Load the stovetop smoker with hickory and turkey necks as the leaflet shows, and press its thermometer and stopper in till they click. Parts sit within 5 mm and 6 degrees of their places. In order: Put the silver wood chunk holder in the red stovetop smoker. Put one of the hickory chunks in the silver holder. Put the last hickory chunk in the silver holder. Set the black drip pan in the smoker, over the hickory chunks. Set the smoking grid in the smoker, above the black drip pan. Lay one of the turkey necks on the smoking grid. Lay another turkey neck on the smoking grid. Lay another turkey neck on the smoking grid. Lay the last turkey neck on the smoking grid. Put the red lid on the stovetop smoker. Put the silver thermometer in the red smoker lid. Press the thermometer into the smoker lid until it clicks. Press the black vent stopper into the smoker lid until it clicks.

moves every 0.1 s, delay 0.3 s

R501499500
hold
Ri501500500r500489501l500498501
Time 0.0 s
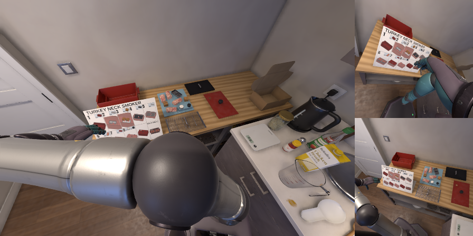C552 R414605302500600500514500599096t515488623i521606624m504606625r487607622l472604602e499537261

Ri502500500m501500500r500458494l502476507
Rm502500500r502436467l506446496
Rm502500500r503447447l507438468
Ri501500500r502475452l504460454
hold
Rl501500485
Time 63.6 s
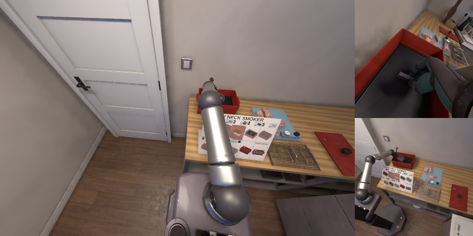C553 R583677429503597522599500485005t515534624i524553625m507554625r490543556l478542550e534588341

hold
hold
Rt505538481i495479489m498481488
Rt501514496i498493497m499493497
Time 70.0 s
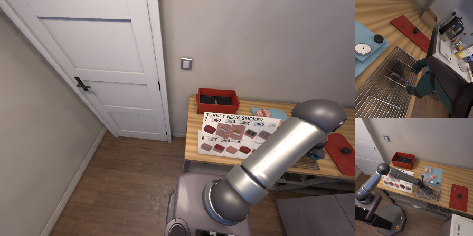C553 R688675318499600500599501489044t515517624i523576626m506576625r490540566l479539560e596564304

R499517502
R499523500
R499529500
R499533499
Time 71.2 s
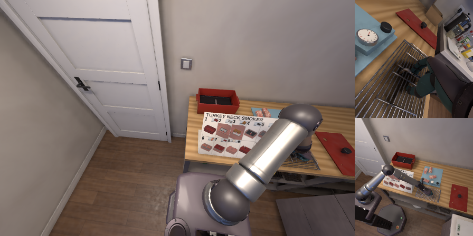C553 R689691322500600500599500490044t515517624i523576625m506576625r490540566l479539560e599577311

R498503499t501511500i500487500m500488500
Rt501511500i500499500m500501500
Rt501507498i499496498m500497498l500500499
Rt502521493i498490496m499491495r500501498l500501498
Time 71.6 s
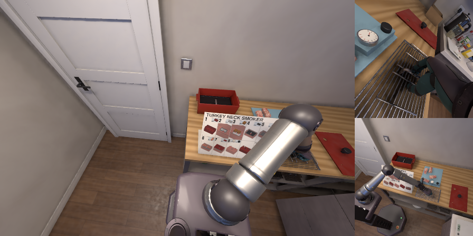C553 R689691322500600500599500490027t514525625i524567626m506567626r490540566l479539560e600577311

Rt504530487i498481493m499482492r500500497l501500497
Rt504532486i498480493m499481492l501501497
Rt504533487r500500497
R498502499500500500500r500500497l501501498
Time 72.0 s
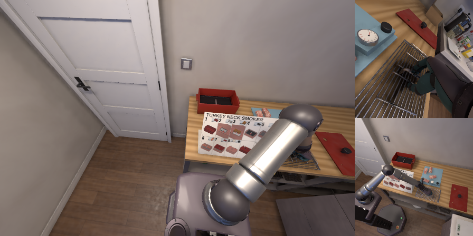C553 R689691322500600500599500490025t514527624i523567625m506567625r490540565l478539559e600577311

Rl500500498
Rr500500497l500500498
hold
Ri497482494r500501497l500501498
R498500499
R498491500
R497478500r500501498l500501498
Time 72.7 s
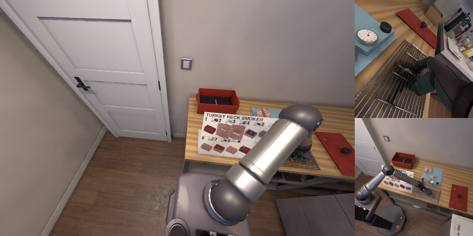C553 R689691322500600500599500490023t515527624i524565625m506566625r490540559l479540554e600577311

R497458504500500498500e488471490
R496440507e481461487
R494429511500500497500r499501499e476457487
R493424514500500496500e472457488
R493423515500500496500e470459488
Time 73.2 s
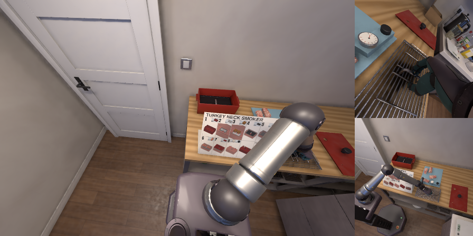C553 R688687322500600500599500490023t515527624i524565625m506565625r490542557l478541551e598573310

R493423516500500496500e470463488
R492424515500500496500e471466487
R492424516500500496500
R492424515501500496500
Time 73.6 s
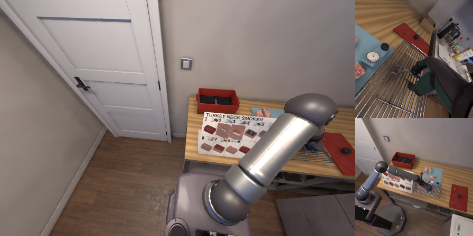C553 R687666326504600500599496490023t515527624i524565625m506565625r490542556l478542551e590560307

R491424516501500496500
R490425517500500495500
R488427521500499495500
R484435531500499493500
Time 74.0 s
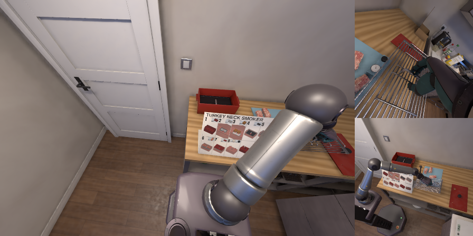C553 R685643331508600500599492489023t515527624i524565625m506565625r490542556l478542551e581550303

R478446541501500491500
R472459552501500489500
R466470559501500488500
R463477563501499488500e469506525
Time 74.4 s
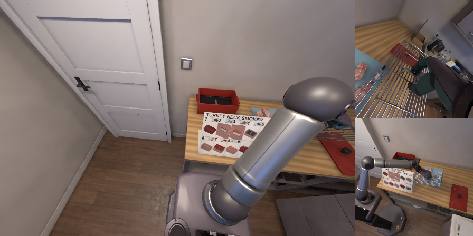C553 R682622337513599500599487490023t515527624i524565625m506565625r490542556l478542551e573544300

R460483563501499489500e471509525
R459492562501499491500e473512527
R457500560501500492500e474516529
R456511558501500493500e475519531
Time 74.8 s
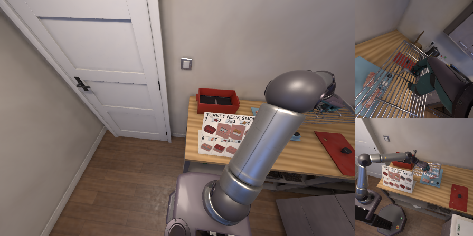C553 R674611354525597500596475490023t515527624i524565625m506565625r490542556l478542551e563544306

R455519556502500494500
R454525553
R453527552502499497500
R452528550
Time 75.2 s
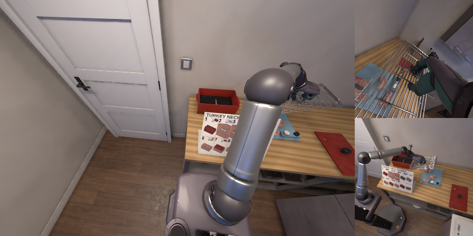C553 R662610373533594501594467490023t515527624i524565625m506565625r490542556l478542551e555548314

R451528549502499500500
R449528547502499501500
R448528545503499502500
R447528543503499504500
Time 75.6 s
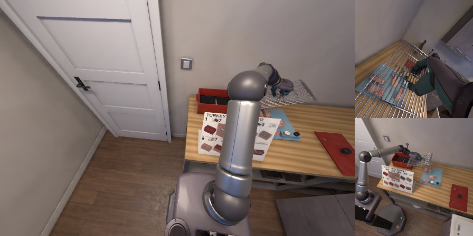C553 R649618389537593503592463490023t515527624i524565625m506565625r490542556l478542551e549555323

R446528542503499505500
R445528540503499506500
R444528538502499507500
R443528537503499508500
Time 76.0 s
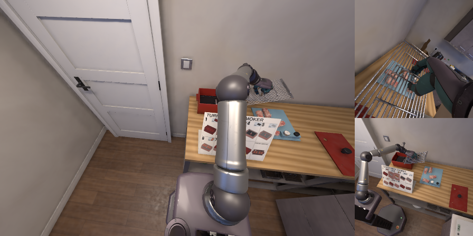C553 R634627404536593505593465490023t515527624i524565625m506565625r490542556l478542551e543563329

R442528535503500510500
R442527533503500511500
R441527532503500512500
R442526529503499512500t503534486m499484493r500501500
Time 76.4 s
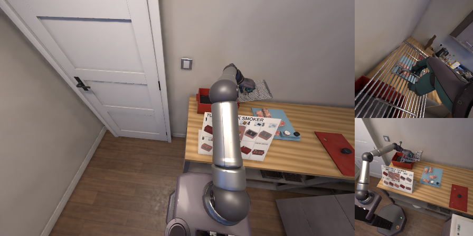C553 R617636416529595508595471490023t515527624i524565625m506565625r490542556l478542551e540570334

R445525526503499512500
R453521520503500511500
R464516515502500509500
R477509509
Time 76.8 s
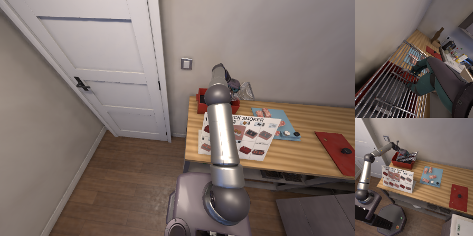C553 R598645427518598511598483489023t514527624i524565625m506565625r490542556l478542551e538579338

R488504504501500504500
hold
hold
hold
